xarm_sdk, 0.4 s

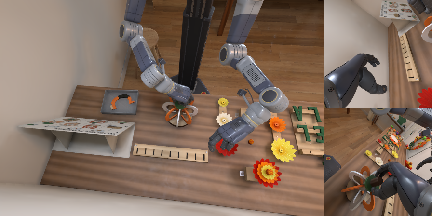R 449 72 182, 0 0 -100, -30 95 0, 35, tips 16 22 124, 24 72 125, 6 72 125, -10 40 66, -22 39 59. L 614 285 241, 40 5 -92, -58 79 -21, 71, tips 15 -4 124, 24 -90 125, 6 -89 125, -10 -40 66, -21 -39 60. Base. Camera 834 150 908, -39 -18 -90, -35 94 -4
right.set_servo_cartesian([448.8, 72.3, 182.2, -180.0, 0.0, -162.5])
right.set_gripper_position(310)
right.move_thumb(15.6, 21.8, 124.1)
right.move_index(23.6, 72.0, 125.3)
right.move_middle(6.3, 71.7, 125.2)
right.move_ring(-10.2, 40.2, 65.9)
right.move_little(-21.8, 39.3, 59.3)
left.set_servo_cartesian([614.1, 284.6, 241.4, -167.2, 20.1, -139.4])
left.set_gripper_position(627)
left.move_thumb(15.3, -3.7, 124.2)
left.move_index(24.1, -89.7, 125.5)
left.move_middle(6.3, -89.4, 125.2)
left.move_ring(-9.9, -40.1, 66.1)
left.move_little(-21.4, -39.4, 59.5)
base.move(0.0, 0.0, 0.0)

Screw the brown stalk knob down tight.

right.set_servo_cartesian([448.9, 73.1, 183.6, -180.4, 0.3, -158.0])
right.set_gripper_position(311)
right.move_thumb(15.4, 21.4, 123.8)
right.move_middle(6.5, 72.4, 125.3)
right.move_ring(-10.3, 40.1, 65.8)
right.move_little(-20.9, 39.4, 59.0)
left.set_servo_cartesian([613.4, 285.0, 241.6, -167.2, 20.1, -139.4])
left.set_gripper_position(625)
left.move_thumb(15.5, -3.9, 124.2)
left.move_index(24.1, -89.5, 125.5)
left.move_middle(6.3, -89.3, 125.2)
left.move_ring(-9.9, -40.1, 66.4)
left.move_little(-21.2, -39.4, 59.7)
base.move(0.0, -0.1, 0.0)
